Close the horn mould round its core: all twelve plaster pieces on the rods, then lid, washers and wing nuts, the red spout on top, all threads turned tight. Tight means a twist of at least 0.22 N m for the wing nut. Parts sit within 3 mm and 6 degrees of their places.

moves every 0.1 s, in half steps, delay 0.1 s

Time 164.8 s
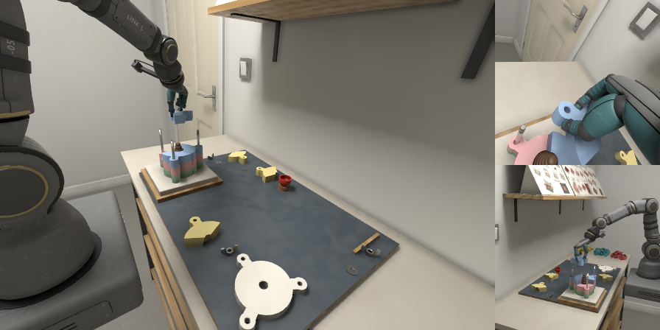C526 R442546428477597509538500593007t513526604i513554605m506538553e427477326

R459526478
R482518487500502500500
hold
hold
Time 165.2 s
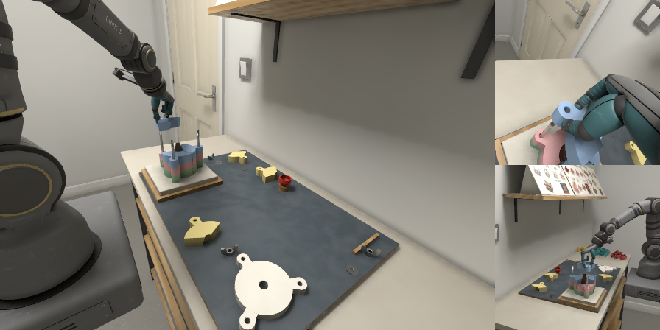C526 R432551424478597511543500590007t513526604i513554605m506538553e423476323

hold
R503500499
R500502500
R500506500503500499500
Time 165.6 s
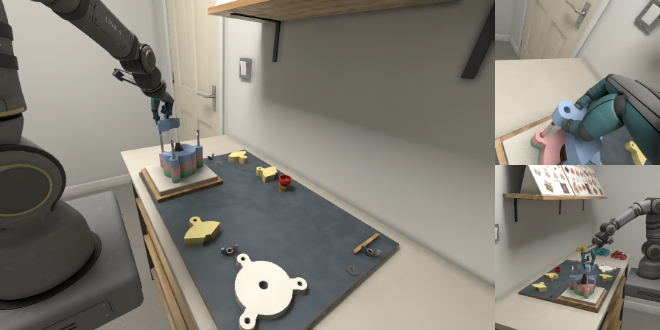C526 R432552424478597510543500590007t513526604i513554605m506538553e422476323

R500512500504498500500
R501522498
R501534498
R501550498
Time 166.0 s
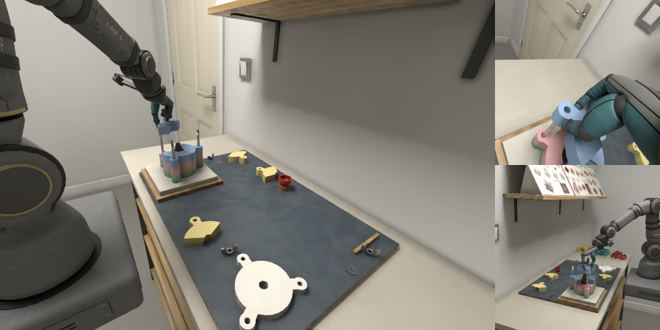C526 R431554424479597512542498591007t513526604i513554605m506538553e423476324

R503562499
R503558499
R500542500
R501522498
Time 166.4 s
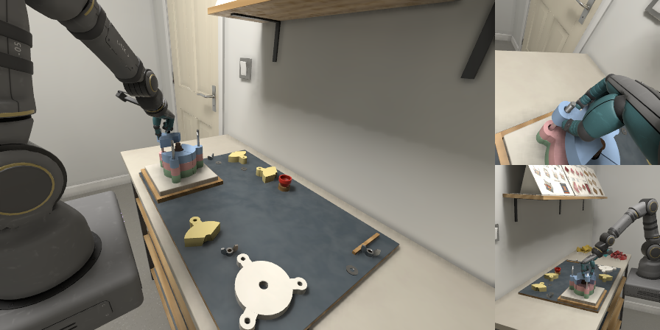C526 R431566424478597512542498591007t513526604i513554605m506538553e426477329

hold
hold
hold
R503500499
R503504499
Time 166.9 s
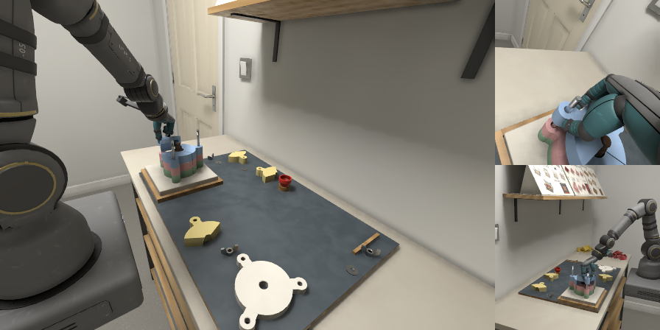C526 R431568424478597512542498591007t513526604i513554605m506538553e426478330

R503510499
R501518498
R501526498
R501530498
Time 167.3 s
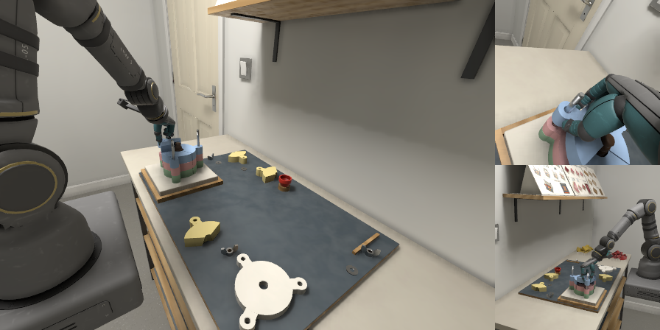C526 R431569424478597512542498591007t513526604i513554605m506538553e426478331

R503524499
R503516499
R501508498
hold
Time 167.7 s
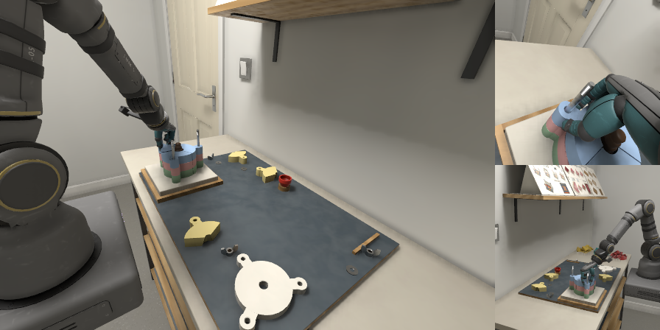C526 R431575424478597512542498591007t513526604i513554605m506538553e426479335

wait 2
R502500501t501515495i503483494
R502502501t500501500i500499500
R503500499t500499500i500501500
R501496498t500499500i500502500
R503488499t500499500i500502500
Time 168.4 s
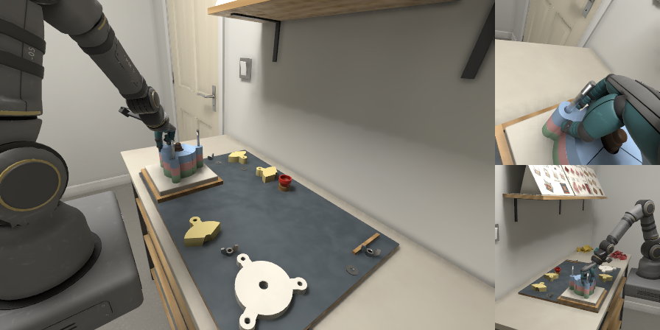C526 R431575424478597512542498591010t513524604i512555606m506538553e426479335

R503474499t500498500i500502500
R503454499t500492500i500507500m500499503
R501434498500502500500t500493500i500505500m500500505
R503422499500508500500t500495500m500500505
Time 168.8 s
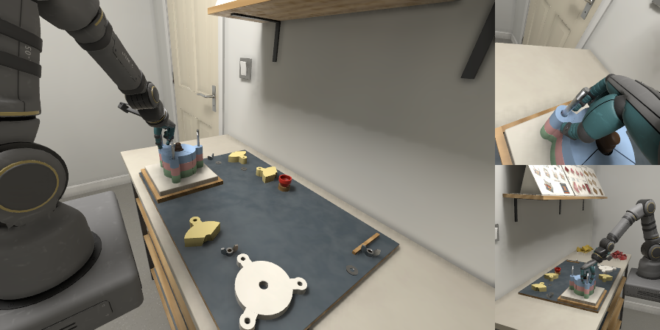C526 R431571424478597512542498591015t513521604i512559606m506537554e426478332

R504422495501518498500m500500505
R507438492497532497500m500499504
R509454488495546496500m499500503
R514470486495560496500
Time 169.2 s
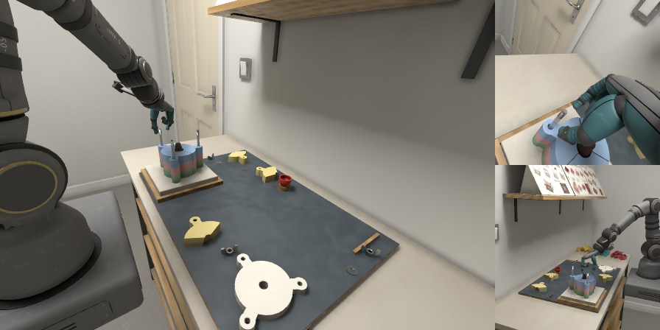C526 R432557424481597514551498586021t513516604i512562606m506537560e422476324

R515478484496570494500m500500501
R516484480496574494500
R516486476493574495500
R518488470493574497500
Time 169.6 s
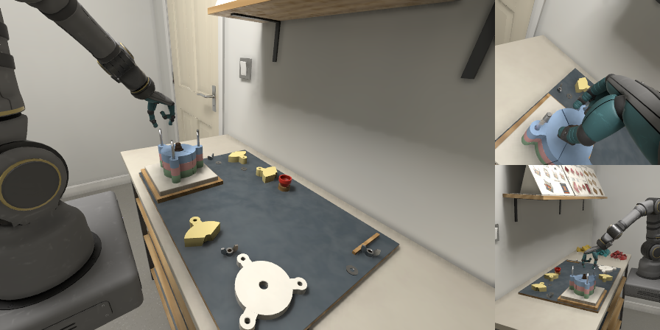C526 R434553421490598517581498558021t513516604i513562606m505537562e421476324

R517490468491574496500
R518492464490574498500
R516494463491574501500
R519496460491576501500
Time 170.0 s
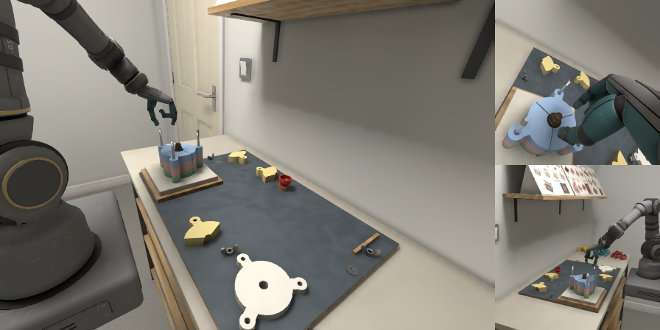C526 R437550415500599515599498515021t513516604i513562606m505536562e421477329

R519496460490576503500
R521496461490574503500
R521498461492574505500
R521498461492574505500
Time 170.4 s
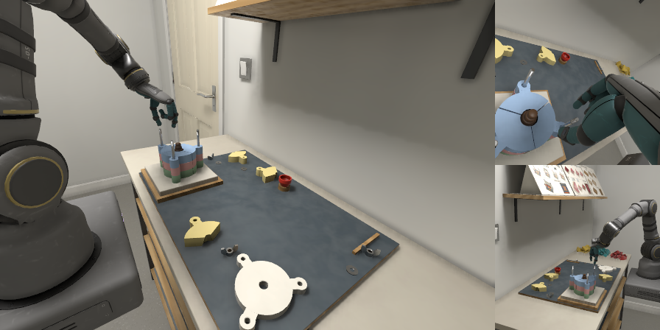C526 R440549409504599510596498473021t513516604i513562606m505536562e422479336

R523500462492574505500
R523500462493574506500
R525500462493574506500
R526500461495572509500
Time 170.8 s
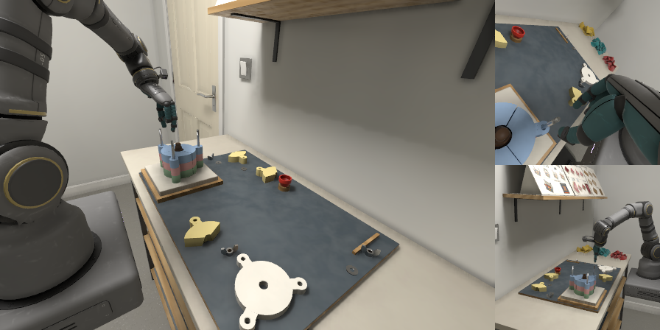C526 R445549401504600502569499427021t513516604i513562606m505536562e425482341

R529500458496572509500
R530500454497574507500
R531498452497574507500
R532498450499574508500
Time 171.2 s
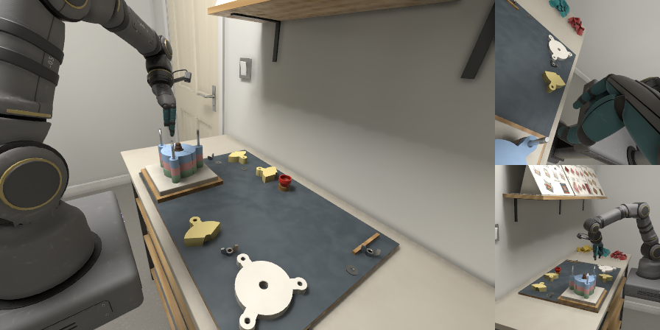C526 R449549393500600499528500404021t513516604i513562606m505536562e428483343

R533500446501572509500
R535502441501572509500
R539506438503572510500
R542518430503572508500e501490475
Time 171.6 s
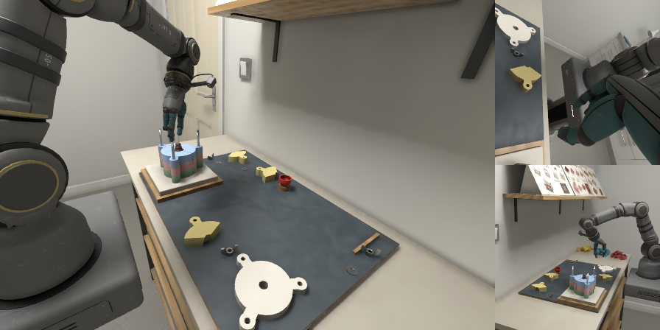C526 R455549384494600501481500402021t513516604i513562606m505536562e432482339

R546536425503570508500e494492483
R544562423502564505500e501498492
R546588423503556503500e517504500
R543610426503544503500
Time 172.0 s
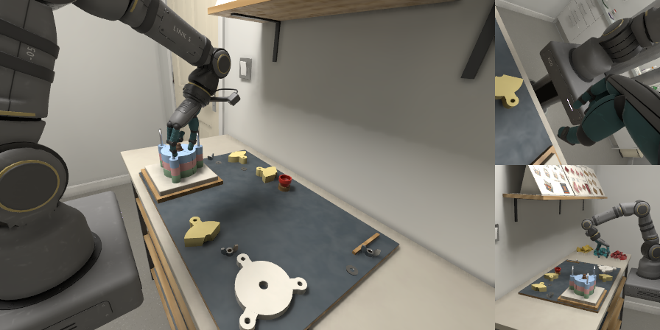C526 R462556371491599507440500420021t513516604i513562606m505536562e432481336

R538618433503534503500
R531612447502522501500
R524594460501514498500
R514566475501506498500
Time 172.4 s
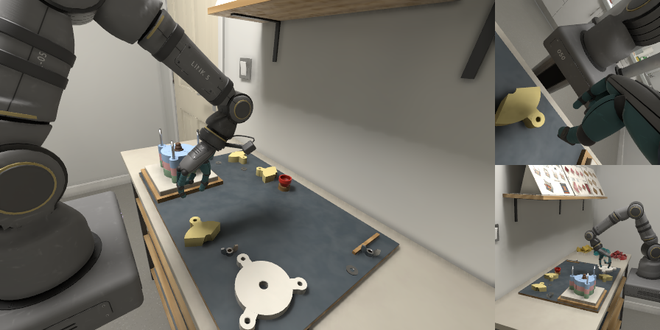C526 R469577358491599510422499437021t513516604i513562606m505536562e439484340

R507540488
R501518496
R501506498500500500500
hold
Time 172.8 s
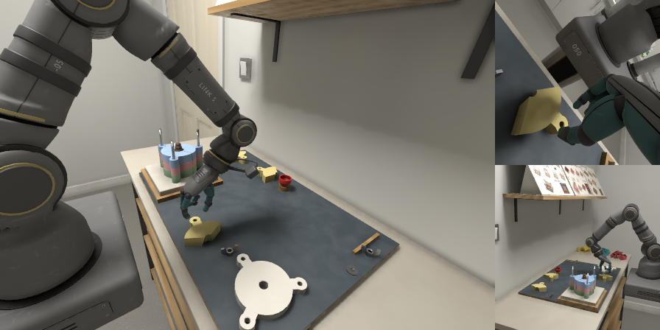C526 R471586355492599511421500439021t513516604i513562606m505536562e442487343

hold
hold
R502508501
R502516501
R502530501
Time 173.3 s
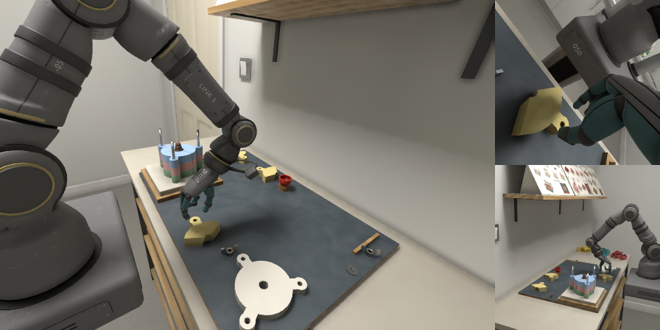C526 R471587355492599511421500439021t513516604i513562606m505536562e443487343

R501536498
R501536498
R501526498
R502514501
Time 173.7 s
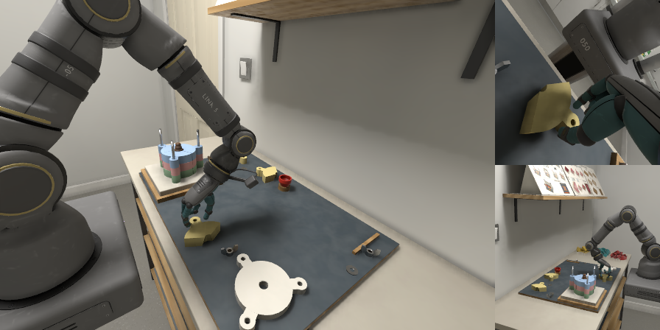C526 R471592355491599511421500439021t513516604i513562606m505536562e445490346

hold
hold
hold
R501502498t500505500i500494500
R499504497
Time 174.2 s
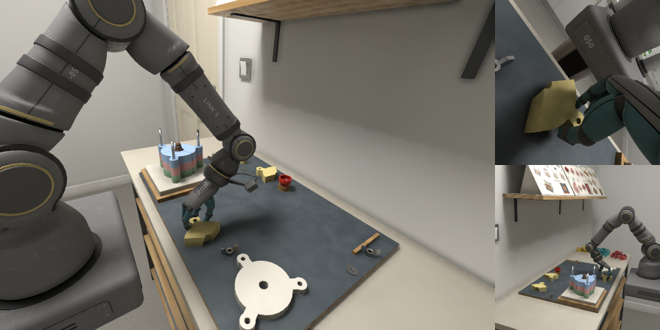C526 R471595355492599511421500439021t513516604i513562606m505536562e446491347

R499504497t500505500i500494500
Rt500504500i500494500
Rt500504500i500494500
Rt500504500
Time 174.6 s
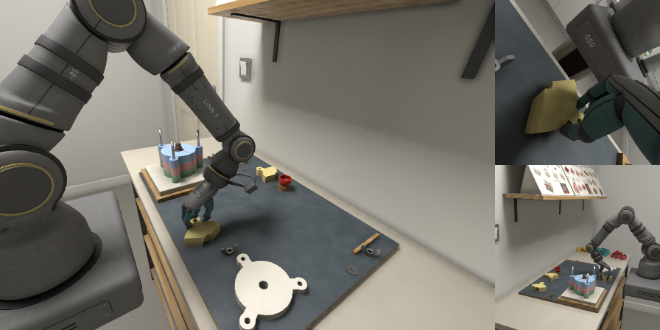C526 R471595355492599511421500439011t513522604i512555606m506536562e446491347

Rt500499500
Rt501511497i503485495m500500499
Rt502523492i505475489m500500497
Rt503531486i506469483
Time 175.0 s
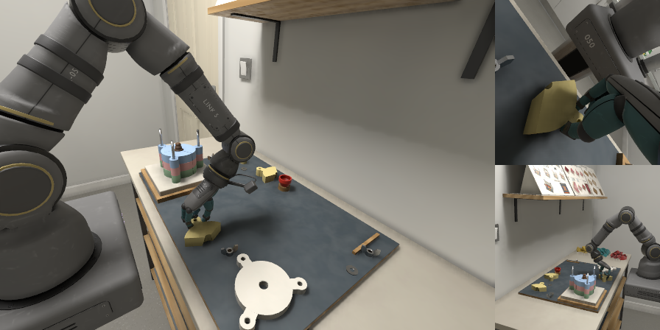C526 R471595355492599511421500439009t513523604i513552606m506537562e446491347

R503490499i506471484m500500497
R502478501500498500500t503532486i506470484m500500497
R499462504500488500500
R495450507500478500500t504531486m500500497
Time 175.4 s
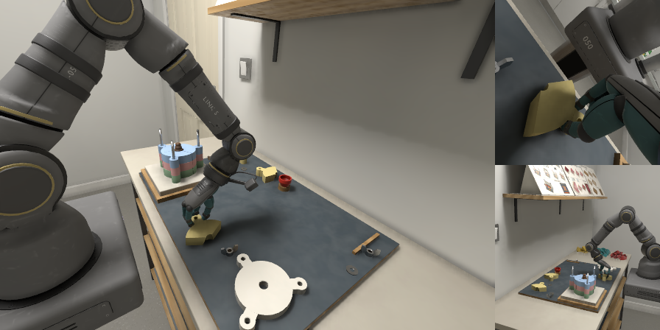C526 R471593355492599511421500438008t512524604i513552605m506537558e445490347

R492442514499460497500
R492442521497446497500
R490444526497434497500m500500498
R487448527497430497500
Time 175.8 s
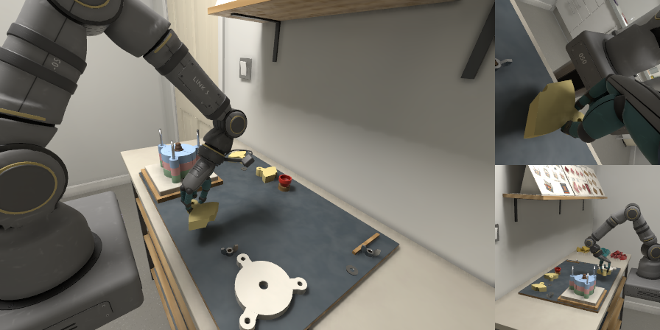C526 R470583358491599507441500420008t512524604i513552605m506537555e439486343

R486448531497428497500
R485450533497426497500m500501499
R487450536500426496500
R488450538500426496500
